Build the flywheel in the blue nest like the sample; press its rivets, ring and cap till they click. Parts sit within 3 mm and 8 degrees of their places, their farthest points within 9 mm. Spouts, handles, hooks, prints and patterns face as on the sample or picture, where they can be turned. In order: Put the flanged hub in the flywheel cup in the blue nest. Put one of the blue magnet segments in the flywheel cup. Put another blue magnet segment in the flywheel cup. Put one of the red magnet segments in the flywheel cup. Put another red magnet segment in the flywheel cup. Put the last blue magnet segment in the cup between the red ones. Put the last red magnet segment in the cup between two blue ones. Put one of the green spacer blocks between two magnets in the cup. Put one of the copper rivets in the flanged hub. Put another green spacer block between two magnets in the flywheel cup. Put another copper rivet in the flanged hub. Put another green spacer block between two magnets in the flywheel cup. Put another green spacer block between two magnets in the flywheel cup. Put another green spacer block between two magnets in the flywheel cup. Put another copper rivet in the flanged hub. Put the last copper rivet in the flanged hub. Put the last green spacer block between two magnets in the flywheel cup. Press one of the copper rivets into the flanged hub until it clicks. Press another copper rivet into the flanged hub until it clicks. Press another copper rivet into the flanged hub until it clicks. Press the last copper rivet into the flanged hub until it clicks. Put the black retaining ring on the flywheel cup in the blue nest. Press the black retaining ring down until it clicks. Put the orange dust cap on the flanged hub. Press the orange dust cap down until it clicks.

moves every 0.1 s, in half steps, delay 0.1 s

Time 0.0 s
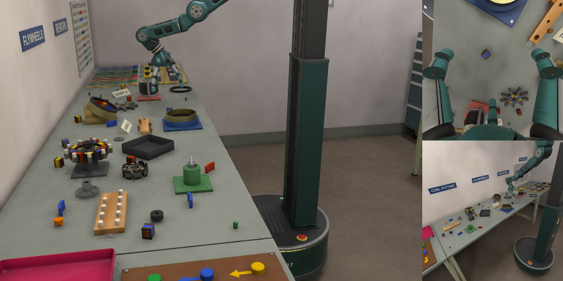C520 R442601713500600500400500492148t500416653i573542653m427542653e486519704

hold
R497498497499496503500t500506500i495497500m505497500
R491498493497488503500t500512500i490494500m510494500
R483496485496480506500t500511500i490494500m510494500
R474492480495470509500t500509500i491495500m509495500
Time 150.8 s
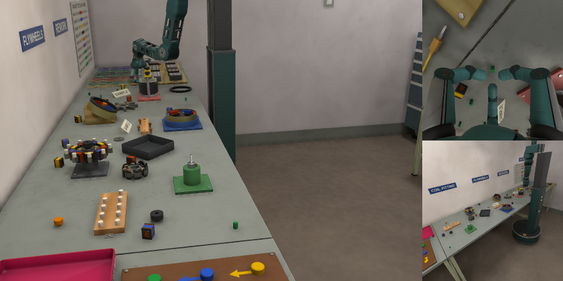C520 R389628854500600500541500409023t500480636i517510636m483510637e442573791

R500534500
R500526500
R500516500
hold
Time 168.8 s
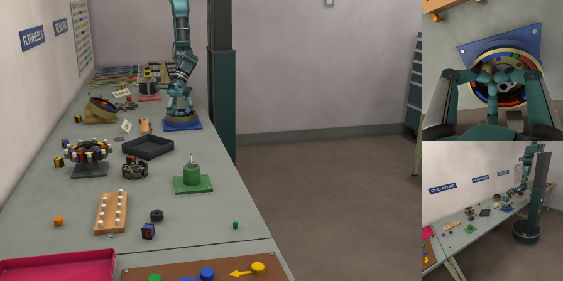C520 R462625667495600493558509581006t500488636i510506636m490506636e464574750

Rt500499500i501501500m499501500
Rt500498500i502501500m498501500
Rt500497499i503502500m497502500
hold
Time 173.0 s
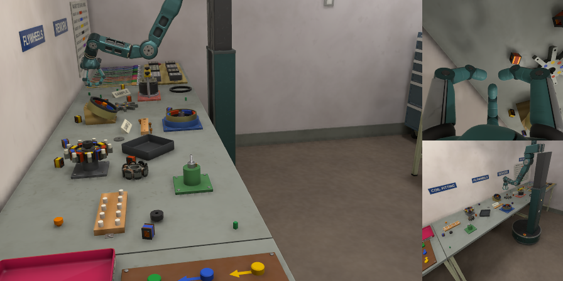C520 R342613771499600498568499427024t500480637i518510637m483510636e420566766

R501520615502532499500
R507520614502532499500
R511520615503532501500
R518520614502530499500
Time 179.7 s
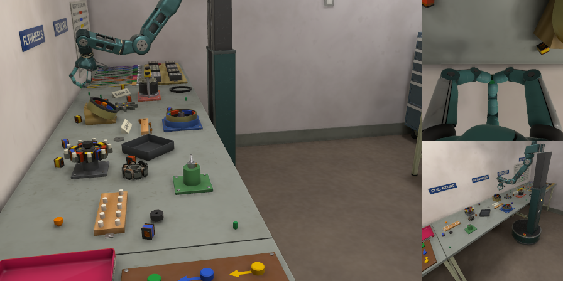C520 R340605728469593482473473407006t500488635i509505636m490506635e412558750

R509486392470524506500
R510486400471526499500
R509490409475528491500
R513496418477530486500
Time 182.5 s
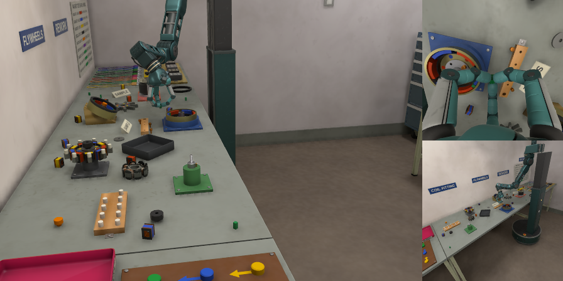C520 R448613658501600490401503517006t500488635i509505636m490506635e448564729

R586522503498524496500i489493491m511492491
R560518503498516496500i489493491m511492491
R531510502499508498500i489492491m511491490
Ri489492491m511491490
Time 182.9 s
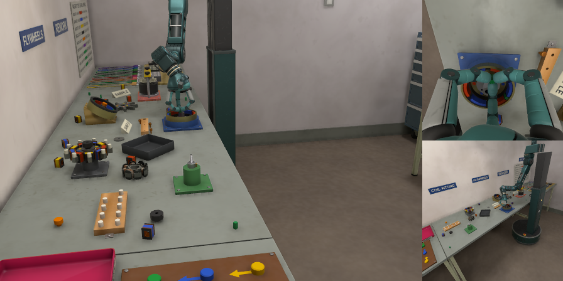C520 R466618658502599490406505533006t500488635i509505636m490506635e456568735

Ri489492490m511491490
Ri489492490m511491490
Ri489492490m511491490
Ri489492491m511491490
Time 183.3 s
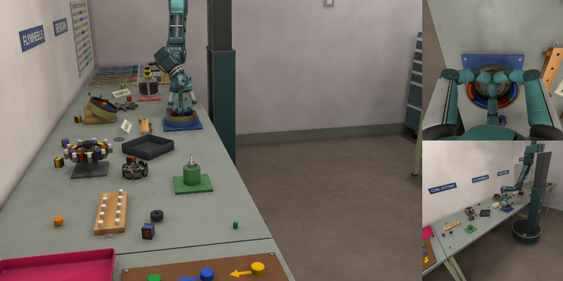C520 R467618658502599490406505534006t500488635i509505636m490506635e457569735

Ri489492491m511491490
Ri489492490m511491490
R500502500i489492490m511491490
R500512500i489492490m511491490
R499520498i489492491m511491490
R499520498i489492491m511491490
R499514498i489492490m511491490
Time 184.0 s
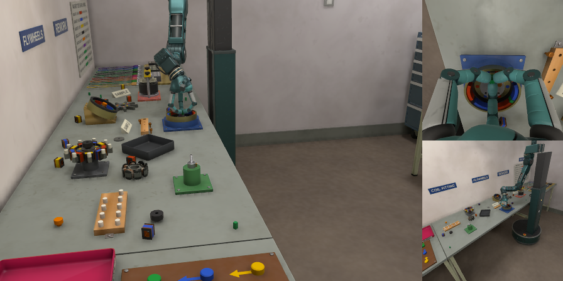C520 R467620658502599490406505534006t500488635i509505636m490506635e457569735

R499510498i489492490m511491490
R500508500i489492490m511491490
R499506498i490492490m511491490
R501504497i490492491m511491490
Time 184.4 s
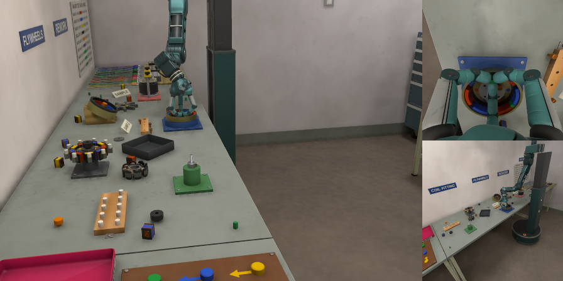C520 R467623658502599490406505534006t500488635i509505636m490506635e457569735

Ri490492491m511491490
Ri490492491m511491490
Ri490492491m511491490
Ri490492491m511491490
Rt500506496i492494493m508493493
Rt500502499i497498498m503497498
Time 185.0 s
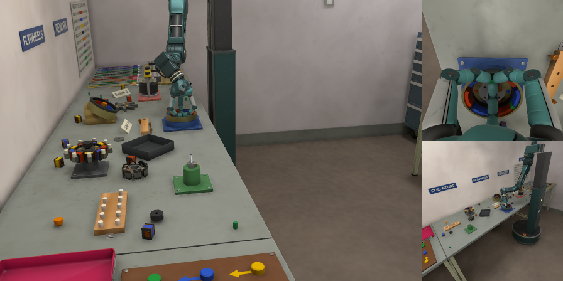C520 R467624657502599490406505534006t500488635i509505636m490506635e457568735

Rt500499500i501500500m499500500
Rt500498500
Rt500498500i502501500m498501500
Rt500498500i502501500m498501500
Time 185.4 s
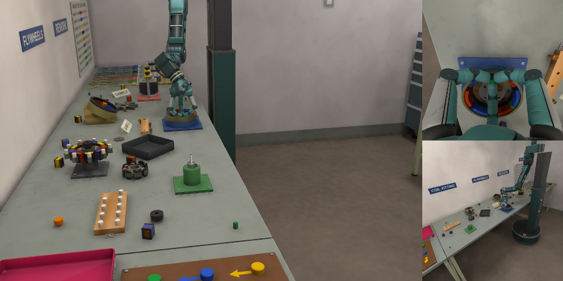C520 R467623657502599490406505534009t500486636i510506636m488507636e457568735

Rt500495500i507504500m495503500
Rt500495500i508504500
Ri505503501m496502501
Rt500499501m496502502
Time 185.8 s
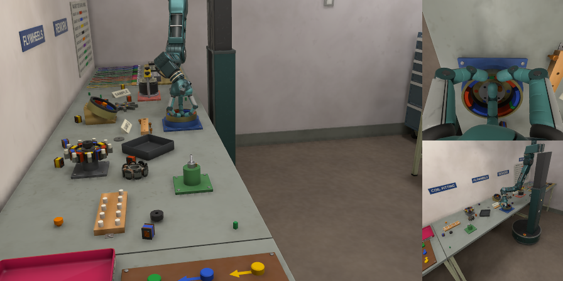C520 R467623657502599490406505534020t500481636i516509636m486508635e457568735

Rm496502502
R499496503m495503502
R499494503t500499500
hold
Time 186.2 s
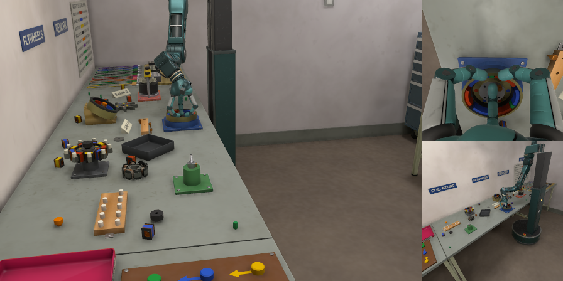C520 R467623657502599490406505534023t500481637i517510637m483510636e457568735

R500496500m499500501
Rm501499500
Rm502499499
R499498498499502498500
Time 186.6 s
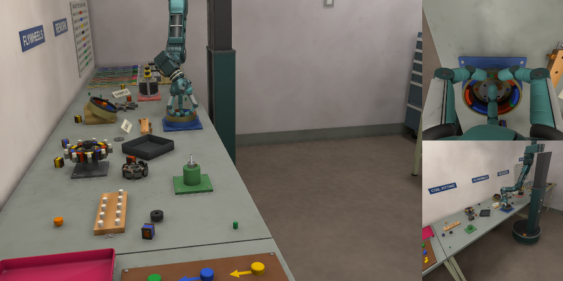C520 R467622657502599490406505534024t500480636i517510637m481511637e457568735

R492482497499506498500t500501500m502499499
R482468493502510499500
R463472485504520500500
R445486478506530498500
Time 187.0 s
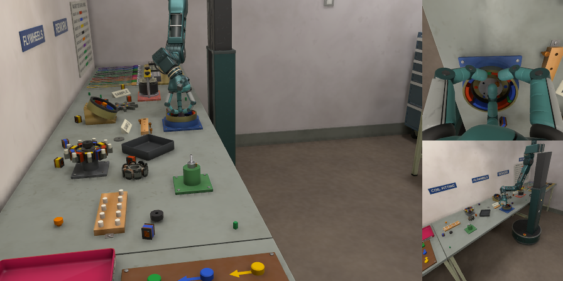C520 R465618656502599490408506539023t500480636i517510637m483510636e456568735

R436496473506534498500
R434500472506534500500
R434502473506536500500
R435506475506536500500
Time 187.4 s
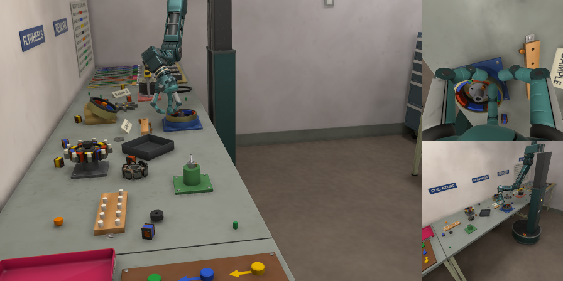C520 R452617651501600495420504560022t500481636i517510637m483510636e452565730

R435520475504534500500
R437532474505534502500
R449534478505528502500
R465526484503520501500
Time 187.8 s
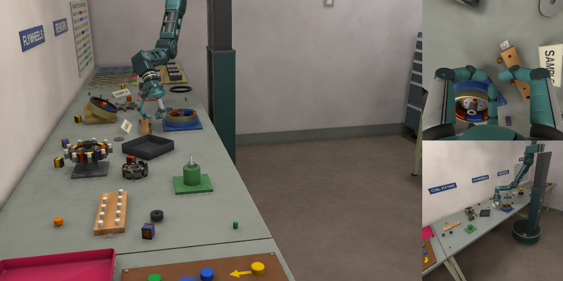C520 R439622646500600499438501578022t500481636i517510637m483510636e447561724

R484516492
hold
hold
hold
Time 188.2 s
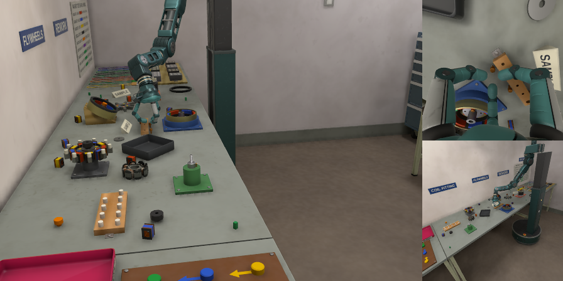C520 R435625644500600499443501582022t500481636i517510637m483510636e445558722

hold
R498516501
R499530503503500501500
R499534503
